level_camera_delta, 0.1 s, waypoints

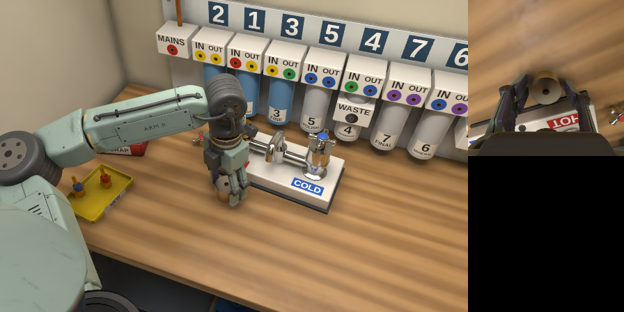R -12 659 539, 0 100 0, -69 0 72, 66. Camera 689, 1 72 69, 100 -1 0

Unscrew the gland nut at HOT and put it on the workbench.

R500467500500499500500
